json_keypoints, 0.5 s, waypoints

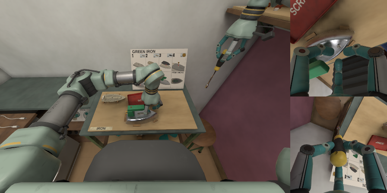R 559 -386 335, -1 1 -100, 9 100 0, 25, tips 0 -20 145, 17 10 145, -19 11 146. L 424 -31 94, 0 0 -100, 7 -100 0, 23, tips 0 20 133, 17 -10 133, -17 -10 133. Base. Camera 106 -2 559, 67 0 -75, 0 -100 0
{"right": {"points": [559.4, -386.7, 454.6, 556.6, -408.4, 334.5, 560.8, -363.8, 334.7], "thumb": [0.0, -19.5, 145.2], "index": [16.7, 10.1, 145.1], "middle": [-18.9, 11.4, 145.7]}, "left": {"points": [424.5, -31.2, 214.2, 425.9, -52.7, 94.2, 422.9, -9.5, 94.2], "thumb": [0.0, 19.8, 132.7], "index": [17.1, -9.6, 132.9], "middle": [-16.9, -9.8, 132.8]}, "base": [0.0, 0.0, 0.000]}

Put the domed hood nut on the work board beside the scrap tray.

{"right": {"points": [559.1, -386.4, 454.9, 557.0, -400.8, 334.8, 559.9, -370.6, 335.0], "thumb": [-1.0, 5.4, 131.3], "index": [-9.3, -3.0, 129.1], "middle": [11.8, -9.8, 121.8]}, "left": {"points": [423.8, -29.9, 173.5, 426.0, -51.0, 53.5, 423.0, -8.2, 53.6], "thumb": [0.0, 19.7, 132.7], "index": [16.6, -9.5, 133.0], "middle": [-16.5, -10.2, 132.8]}, "base": [0.1, -0.2, 0.000]}
